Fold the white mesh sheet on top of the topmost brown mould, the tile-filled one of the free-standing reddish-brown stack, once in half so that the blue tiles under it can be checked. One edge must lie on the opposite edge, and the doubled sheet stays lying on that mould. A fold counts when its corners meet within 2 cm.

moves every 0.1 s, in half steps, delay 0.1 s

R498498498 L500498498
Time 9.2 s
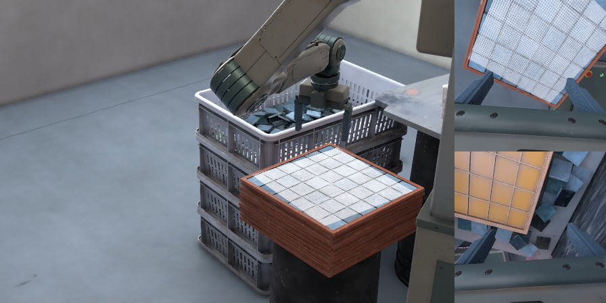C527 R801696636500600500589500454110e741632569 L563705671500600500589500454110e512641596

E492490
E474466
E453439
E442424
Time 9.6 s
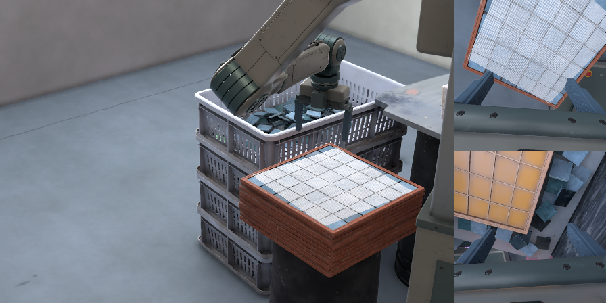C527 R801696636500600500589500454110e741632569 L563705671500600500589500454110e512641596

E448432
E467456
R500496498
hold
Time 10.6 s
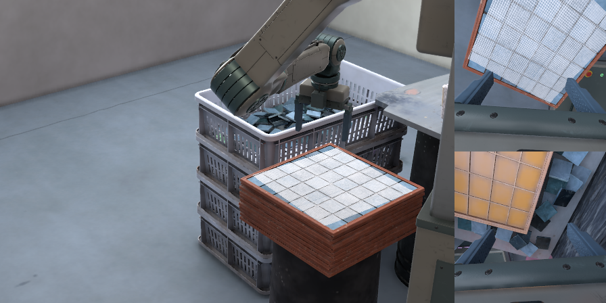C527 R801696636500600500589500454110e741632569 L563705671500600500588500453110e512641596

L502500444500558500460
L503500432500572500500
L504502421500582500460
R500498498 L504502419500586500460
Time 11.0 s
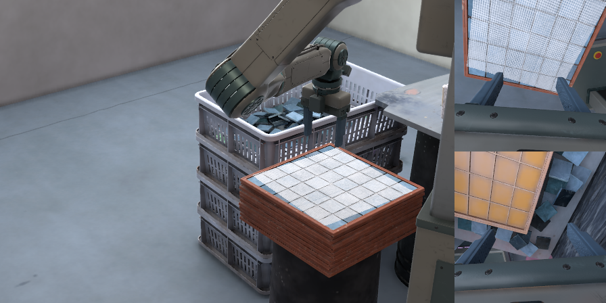C527 R801696636500600500589500454110e741632569 L563705660500600500562500421070e509640589

L506502419500588498463
L504502419500588498500
L504502417500590500500
L504504419500588500500
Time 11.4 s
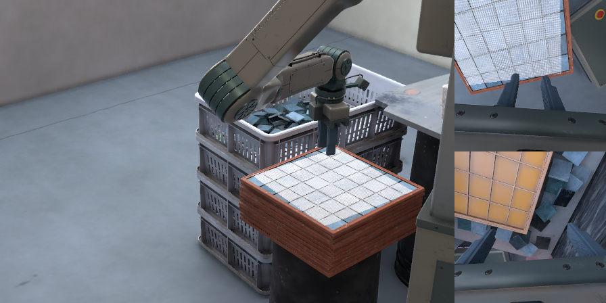C527 R801696636500600500589500454110e741631569 L564706649500600500524500403033e506638580

L504502427500580500500
L503502438500566500500
L501500458500544500500
hold
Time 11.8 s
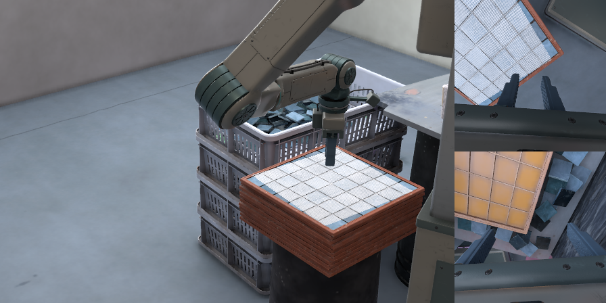C527 R801696636500600500589500454110e741631569 L564706638500600500485500401033e506637571

hold
hold
hold
L500498498
hold
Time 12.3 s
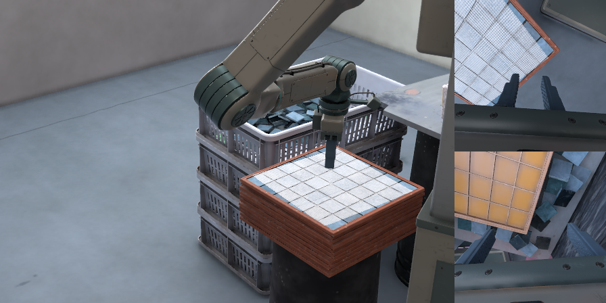C527 R801696636500600500589500454110e741631569 L564706637500600500481500402033e505637570

hold
L500498498
L500496496
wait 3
L500524498
L500552500
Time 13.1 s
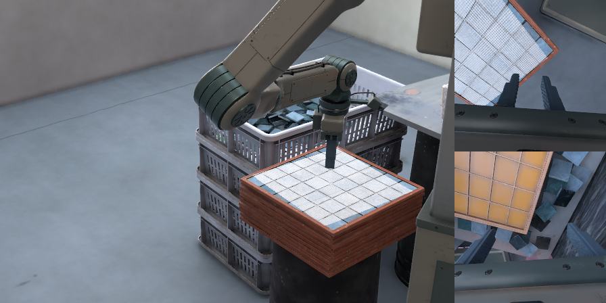C527 R801696636500600500589500454110e741631569 L564706637500600500481500402033e506637570

L502586500
L502606500
L502620498
L500622498
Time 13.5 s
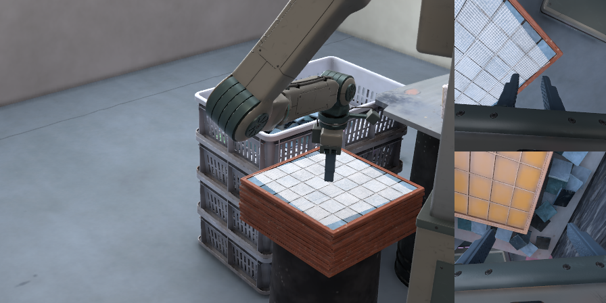C527 R801696636500600500589500454110e741631569 L565722637500600500482500402033e515644565

L500608498
L500590498
L500566498
L500546498
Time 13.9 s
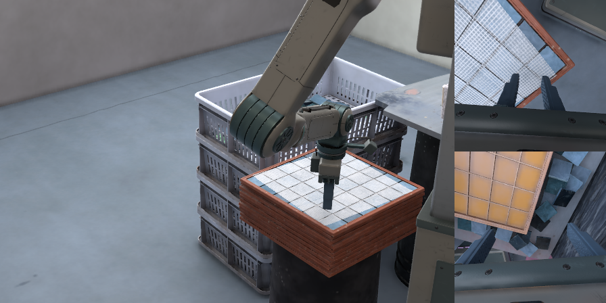C527 R801696636500600500589500454110e741631569 L565738637500600500481500402033e524649564

L500526498
L500512498
hold
hold
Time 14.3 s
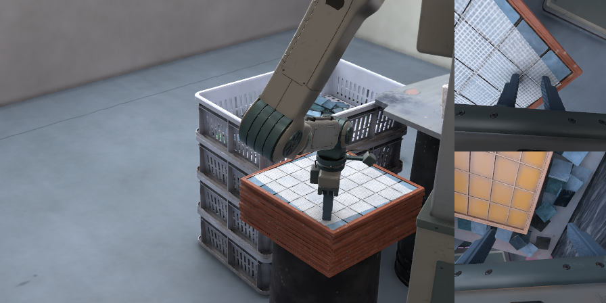C527 R801696636500600500589500454110e741631569 L565741637500600500481500402033e526650564

hold
L498504498
L498506498
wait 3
L506504506500496500500
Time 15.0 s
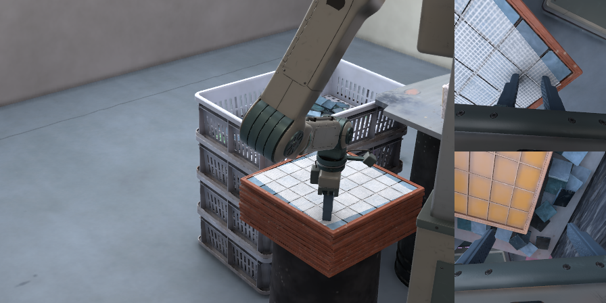C527 R801697636500600500589500454110e741631569 L565741637500600500481500402033e526650564

L513502511500490498500
L519502517502486498500
L519500517500484500500
L515494513500488500500
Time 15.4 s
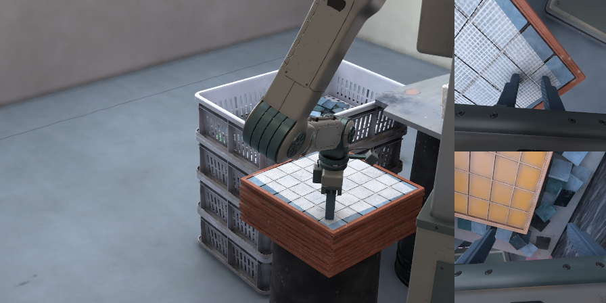C527 R801696636500600500589500454110e741631569 L567741639500600500487500401033e528651565

L508488505
L501482488
L498480470
L495486456
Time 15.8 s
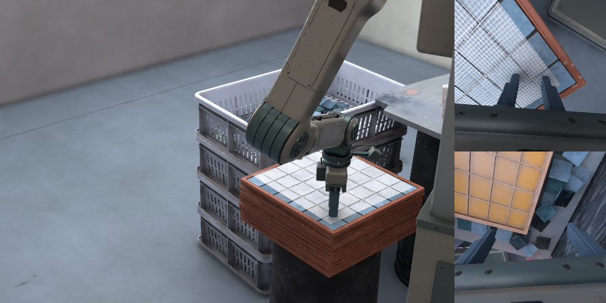C527 R801696636500600500589500454110e741631569 L568739638500600500490500400033e528651564

L494494454
L495500466
hold
L499500492
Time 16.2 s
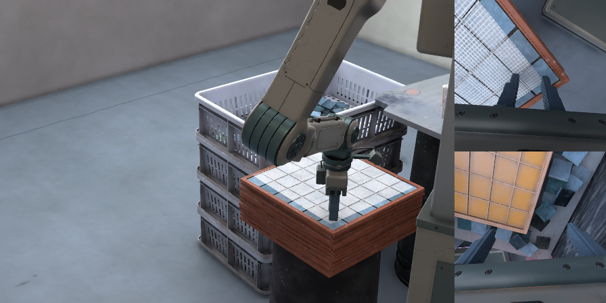C527 R801696636500600500589500454110e741631569 L568739633500600500490500400033e527650560

hold
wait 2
L494504496500506500500
L488508497500510500500
L488514497500510500500
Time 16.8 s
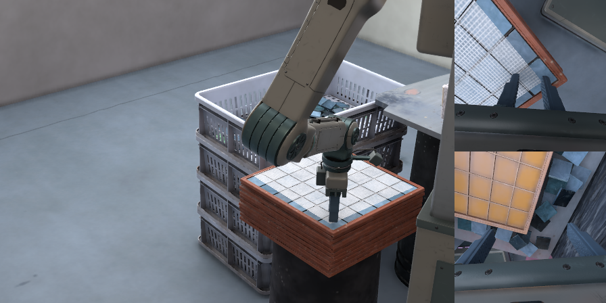C527 R801696636500600500589500454110e741631569 L567740632500600500487500401033e527649560

L492514499
L496510498
hold
hold
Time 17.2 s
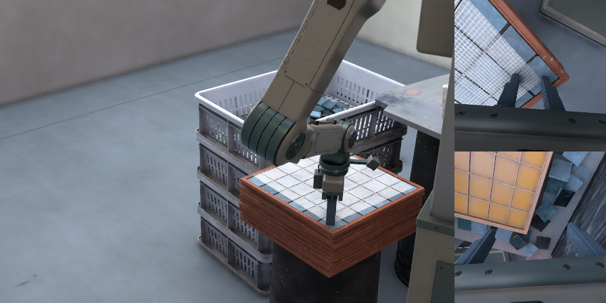C527 R801696636500600500589500454110e741631569 L566741632500600500485500401033e526649560

L498502498500500500496
hold
hold
hold
L500502498500500500496
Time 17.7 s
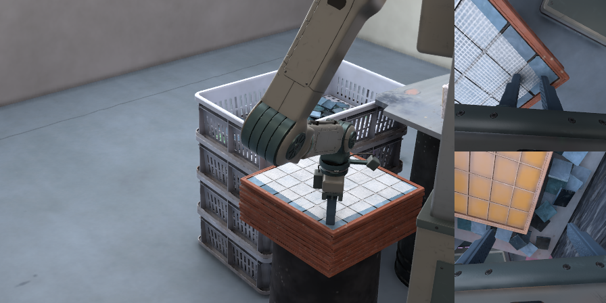C527 R801696636500600500589500454110e741631569 L566741632500600500485500401025e526649560

hold
L500502498500500500496
hold
L498502498500500500496
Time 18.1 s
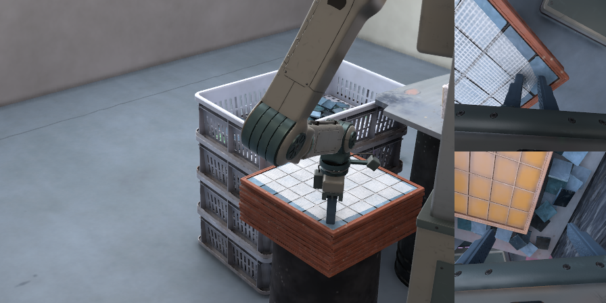C527 R801696636500600500589500454110e741631569 L566741632500600500485500401018e527649560

hold
L498502498500500500496
hold
L498502500500500500496
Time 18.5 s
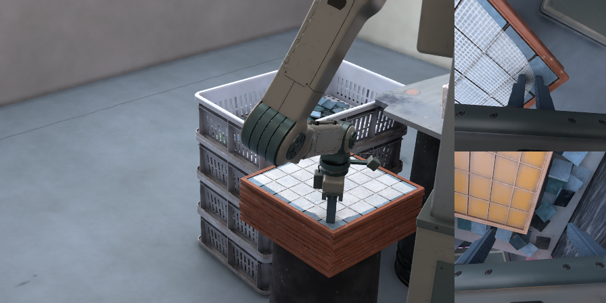C527 R801696636500600500589500454110e741631569 L566741632500600500485500401014e527649560

hold
L498502500500500500497
hold
L498502498500500500497
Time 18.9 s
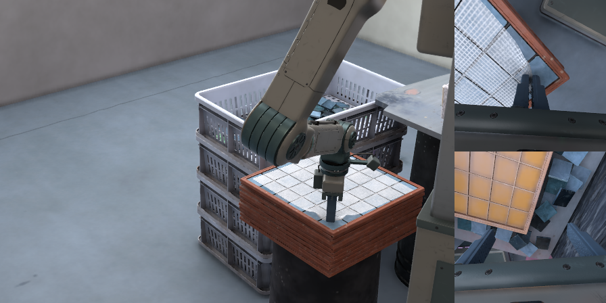C527 R801696636500600500589500454110e741631569 L566741632500600500485500401004e526649560

hold
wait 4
L500490496500498500500
L504478494500496500500
L506466494500490500500
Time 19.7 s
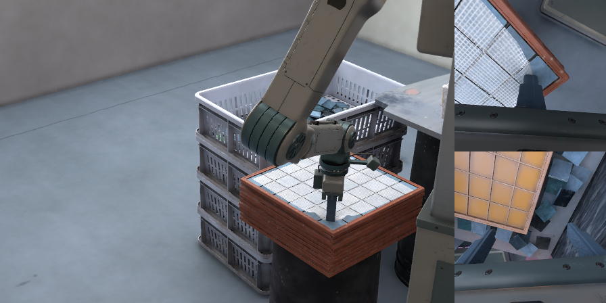C527 R801697636500600500589500454110e741631569 L566741632500600500485500401000e526649559

L507460491500484500500
L506468494
hold
L502492498500496500500
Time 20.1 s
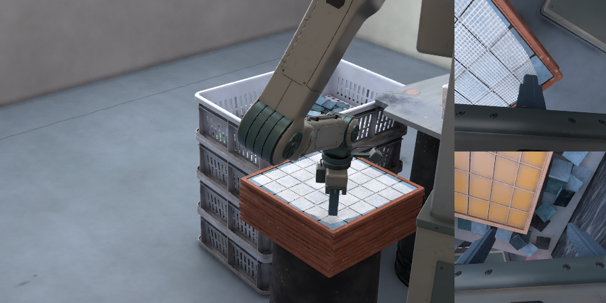C527 R801696636500600500589500454110e741631569 L567736631500600500492500400000e525648558

hold
hold
hold
L493490488500508500500
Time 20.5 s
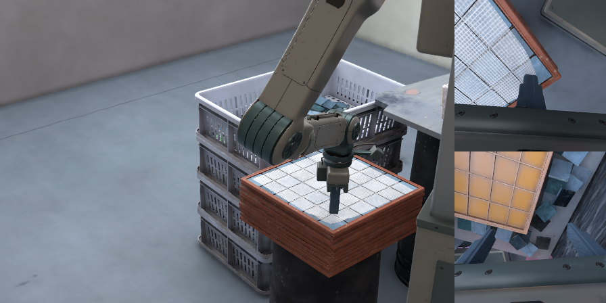C527 R801696636500600500589500454110e741631569 L568735631500600500493500400000e525648558

L488484479500516500540
L486484479500516500540
L491488485500512500540
L495494492500506500540
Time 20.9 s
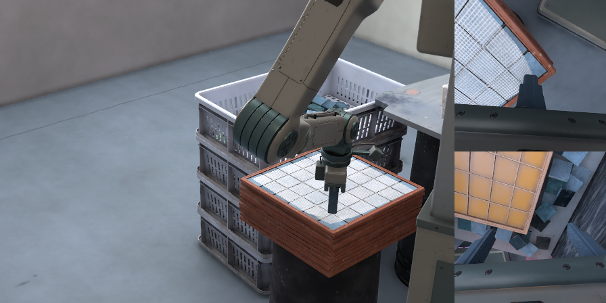C527 R801696636500600500589500454110e741631569 L566733628500600500486500401000e522646556

L500498498500502500540
L500498498500500500534
hold
hold
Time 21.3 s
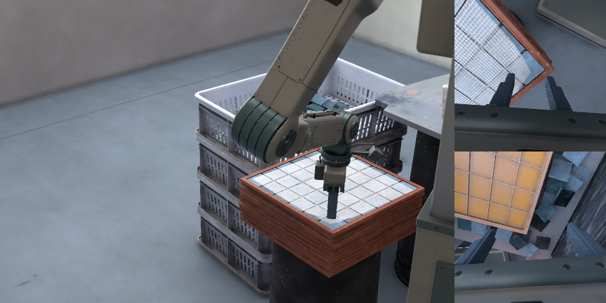C527 R801696636500600500589500454110e741631569 L566733628500600500485500401046e522646556

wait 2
L500512504502500498477
L501526508504500498500
L503536512
L503534512504500500500
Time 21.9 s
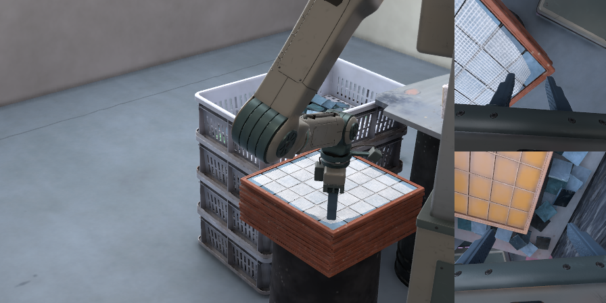C527 R801696636500600500589500454110e741631569 L566736629500600501485501401046e523647556

L503524508504500500500
hold
L500504500
hold
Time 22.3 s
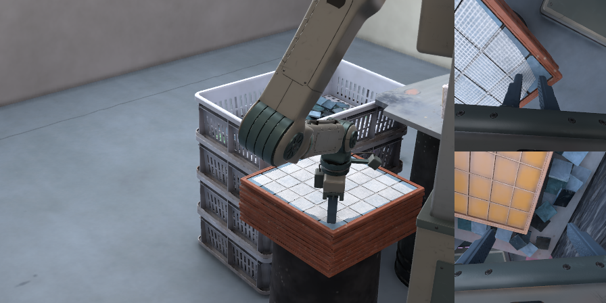C527 R801696636500600500589500454110e741631569 L567740630501600503485503401023e525648556

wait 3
L500504500
L500508500
L500512498
L500512498
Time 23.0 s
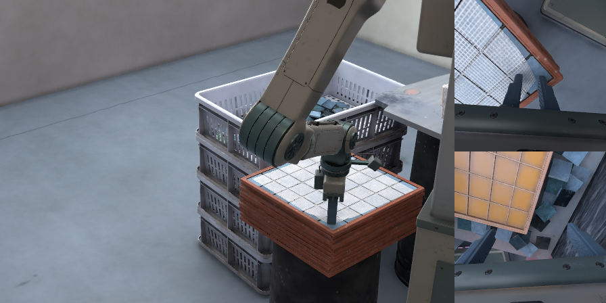C527 R801696636500600500589500454110e741631569 L567741630501600503485503401023e526648557

hold
L500504500500500500496
L500502504
L501502508
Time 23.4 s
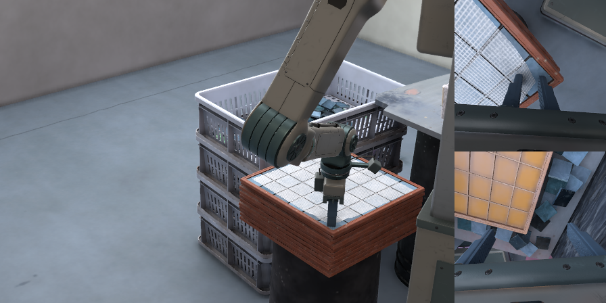C527 R801696636500600500589500454110e741631569 L567742630500600503485503401023e527649557

L501502512
L501502512500500500496
L501502512
L499504508500500500496
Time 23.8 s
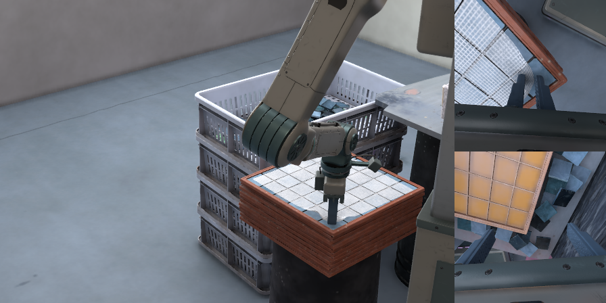C527 R801697636500600500589500454110e741631569 L567741632501600503485503401015e527649558

L498504506
L498504502500500500497
hold
L498504498500500500497
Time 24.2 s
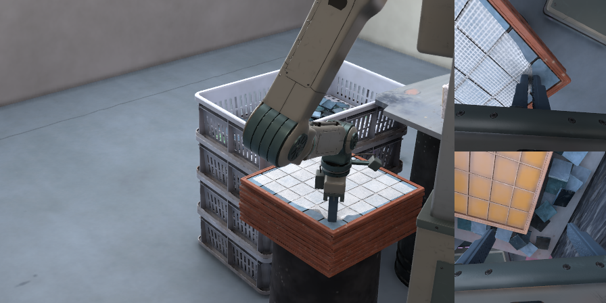C527 R801696636500600500589500454110e741631569 L567741633501600503485503401006e527650559

hold
L498504498
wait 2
L500488494498496500500
L499472490496492500500
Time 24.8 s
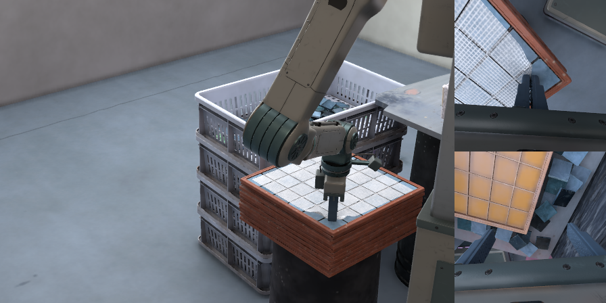C527 R801697636500600500589500454110e741631569 L567741633500600503485503401002e527650559

L501456490496478500500
L502448494494464500500
L500456506496450500500
L501466518498442500500
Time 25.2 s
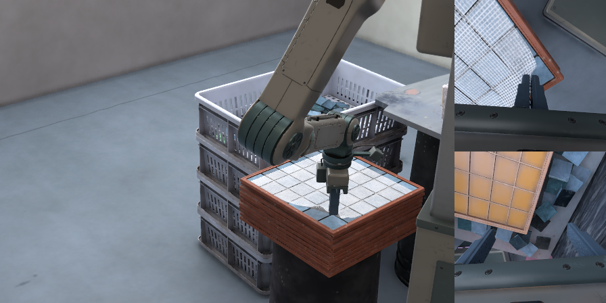C527 R801696636500600500589500454110e741631569 L568735632500600501501501400002e524648559

L500474530498438500500
L499478538500436500500
L496478548500436500500
L493478559500436500500
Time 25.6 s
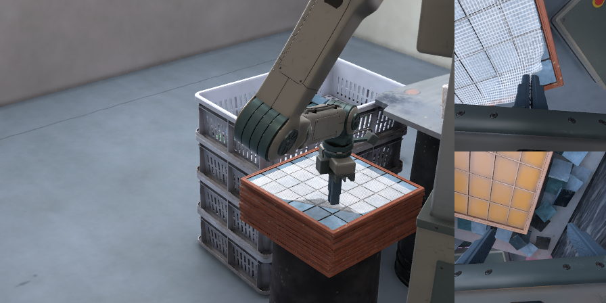C527 R801696636500600500589500454110e741631569 L567731639500600500539500408002e523648564

L481476572500442500500
L474476582500450500500
L463478591500458500500
L457480596500460500500
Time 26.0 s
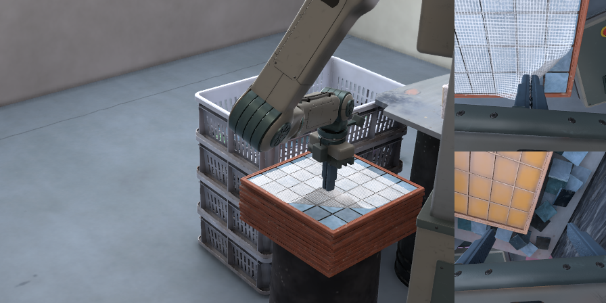C527 R801696636500600500589500454110e741631569 L564728650500600500561500420002e520648575

L455486598500458500500
L456490600500452500500
L458494600502448500500
L457496598502444500500
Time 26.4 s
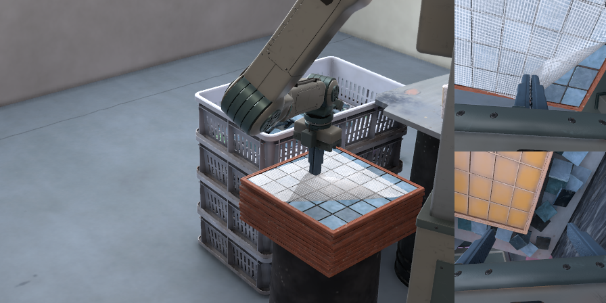C527 R801696636500600500589500454110e741631569 L557726666500600500578500438002e517646588

L461498587502446500500
L466500575500452500500
L478500548500466500500
L488498525
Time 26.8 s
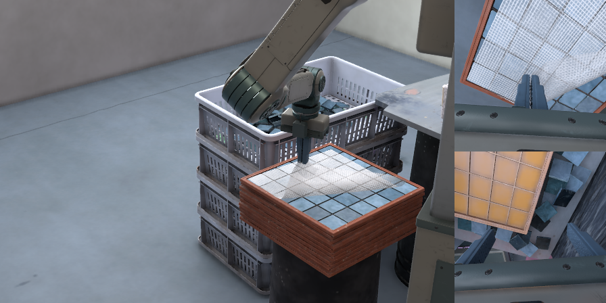C527 R801696636500600500589500454110e741631569 L552726678500600500592500461002e518645598

hold
hold
hold
L500498500
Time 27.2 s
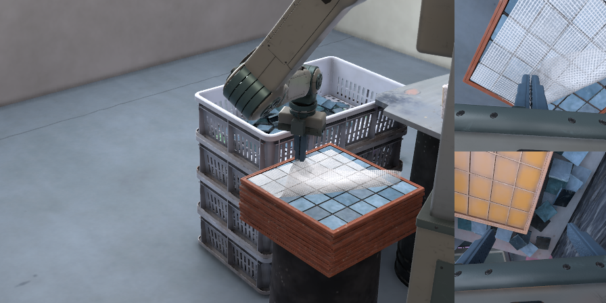C527 R801696636500600500589500454110e741632569 L551726680500600500593500464002e518645599

hold
L498498498500498498500
L490500499501492490500
L480502498502484480500
L472504498502476470500
L468504496501472464500
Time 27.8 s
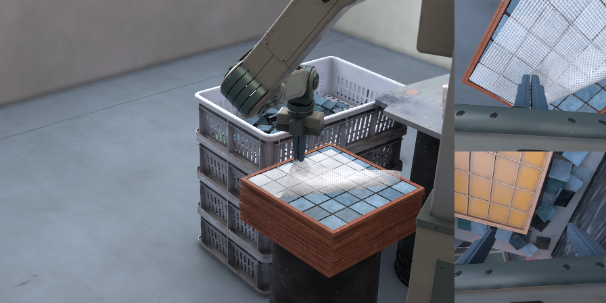C527 R801696636500600500589500454110e741631569 L549727679508600501595492470002e514642599

L468506498501470462500
L466508497499470462500
L466510499499472462500
L464510499497474460500
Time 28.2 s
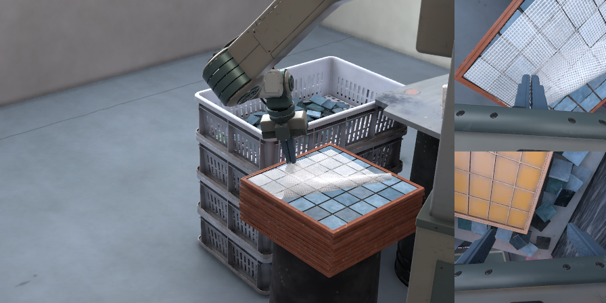C527 R801696636500600500589500454110e741631569 L545729679526597503595475484002e506636599

L464514499495474460500
L464518499495474460500
L464522499493476460500
L466524499495478460500
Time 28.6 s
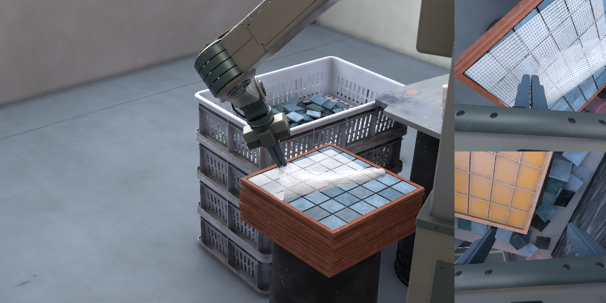C527 R801696636500600500589500454110e741631569 L539731679546589505589454498002e504634601

L470524500495482464500
L476524498496484468500
L484516499496490478500
hold
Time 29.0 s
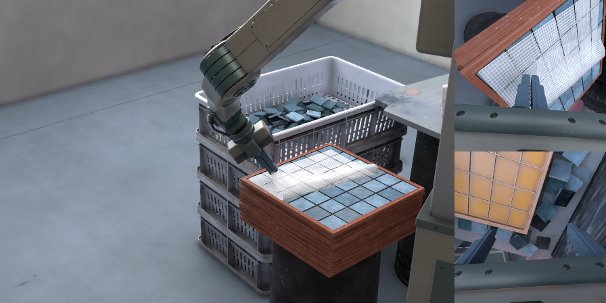C527 R801696636500600500589500454110e741631569 L534736679562578508577437509002e509637604

hold
hold
hold
hold
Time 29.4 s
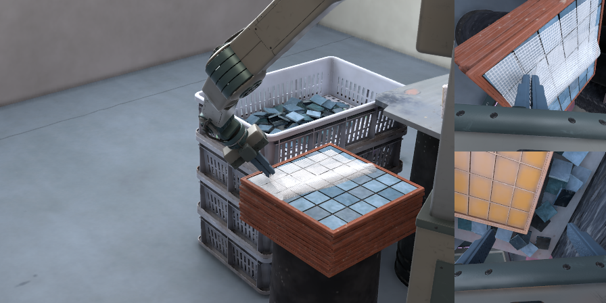C527 R801696636500600500589500454110e741631569 L534737679564577508576436509002e510637605

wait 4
L492498503
L482498505
L475498510
L473500510
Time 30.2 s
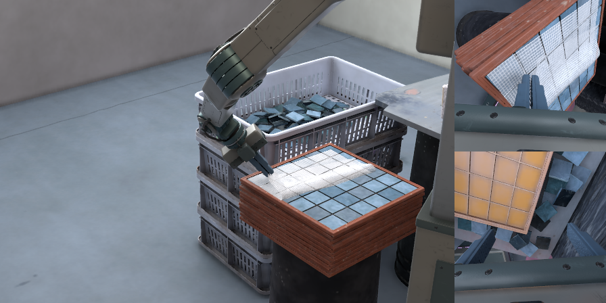C527 R801696636500600500589500454110e741631569 L532737680564577508576436509002e510637607

L473500510
L473500508
L473500508
L476500506
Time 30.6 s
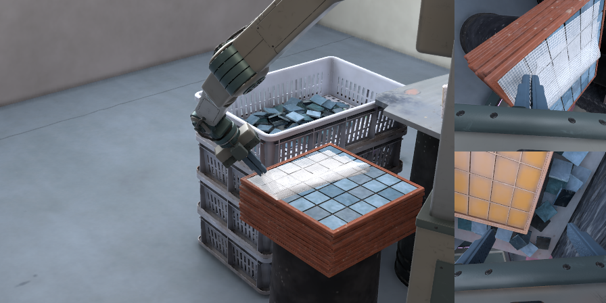C527 R801696636500600500589500454110e741631569 L527737682564576508576436510002e511637611

L484498505
hold
L496496500
hold
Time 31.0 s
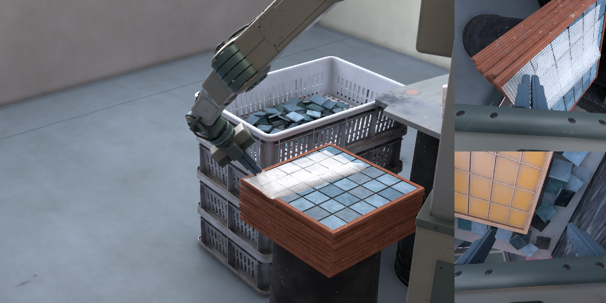C527 R801696636500600500589500454110e741631569 L525737683564577508576436510002e512637612

hold
hold
L492498507
L485498513
L481498519
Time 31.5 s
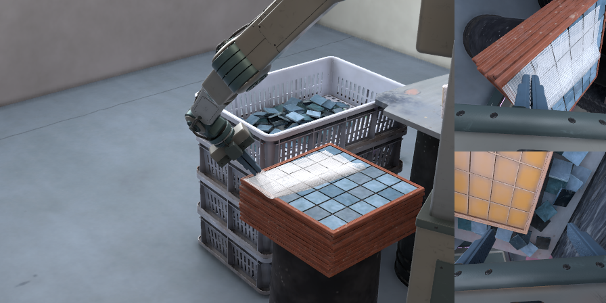C527 R801696636500600500589500454110e741631569 L524737684564577508576436509002e513637614

L479498520
L481498519
L481496517
hold
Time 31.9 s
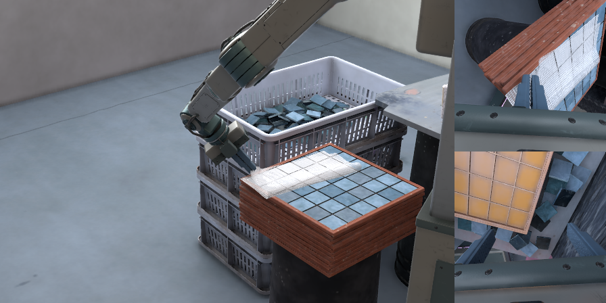C527 R801696636500600500589500454110e741631569 L521738687564576508576436509002e517636621

hold
hold
hold
hold
L499498492
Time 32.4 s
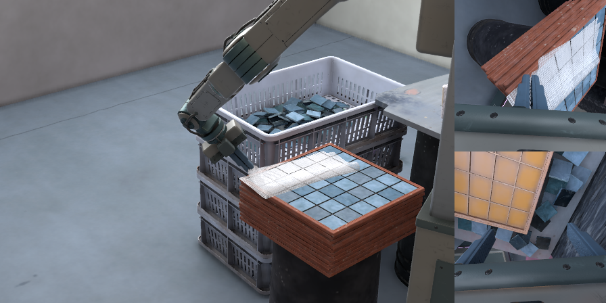C527 R801696636500600500589500454110e741632569 L520737688564577508576436510002e518636623

L501498482
L500498474
L498496472
L498496472
